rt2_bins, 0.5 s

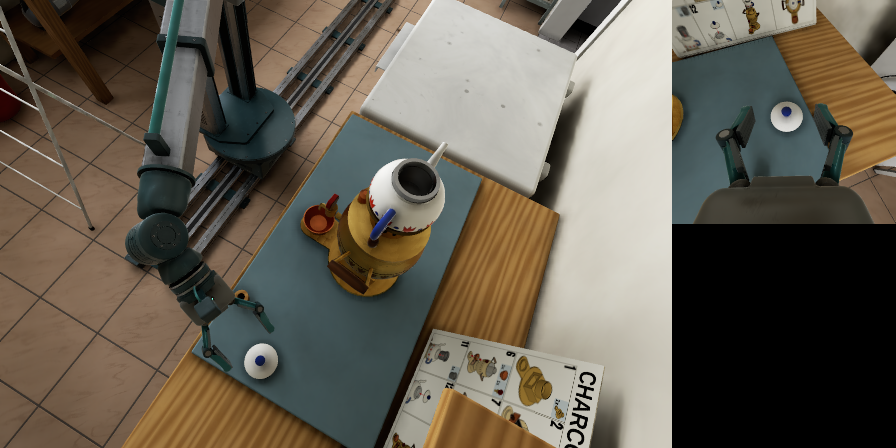R 656 -838 95, 80 -27 -53, -32 -95 0, 76. Camera 746 -832 718, -10 39 -91, 88 47 11

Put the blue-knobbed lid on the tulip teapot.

0 136 124 114 128 128 126 144
